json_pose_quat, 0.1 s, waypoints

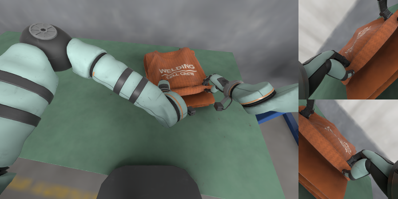R 492 -247 78, 31 6 -95, 93 19 31, 6, tips 14 32 103, 18 51 105, 3 51 105. L 464 -57 78, 31 1 -95, -95 -4 -31, 5, tips 14 -32 103, 18 -49 105, 3 -51 105. Base. Head 0 45. Camera 185 -1 470, 53 0 -85, 0 -100 0
{"right": {"position": [0.492, -0.247, 0.078], "rotation": [0.100, 0.622, 0.766, 0.124], "gripper": 0.006, "thumb": [0.014, 0.032, 0.103], "index": [0.018, 0.051, 0.105], "middle": [0.003, 0.051, 0.105]}, "left": {"position": [0.464, -0.057, 0.078], "rotation": [0.111, -0.711, 0.685, -0.111], "gripper": 0.005, "thumb": [0.014, -0.032, 0.103], "index": [0.018, -0.049, 0.105], "middle": [0.003, -0.051, 0.105]}, "base": [0.000, 0.000, 0.000], "head": [0.001, 0.786]}

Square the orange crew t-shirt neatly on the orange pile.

{"right": {"position": [0.491, -0.248, 0.082], "gripper": 0.000, "thumb": [0.014, 0.043, 0.099], "index": [0.017, 0.042, 0.102], "middle": [0.003, 0.046, 0.103]}, "left": {"position": [0.463, -0.057, 0.082], "rotation": [0.111, -0.711, 0.685, -0.110], "gripper": 0.000, "thumb": [0.014, -0.042, 0.099], "index": [0.017, -0.039, 0.102], "middle": [0.003, -0.048, 0.103]}, "head": [0.001, 0.784]}
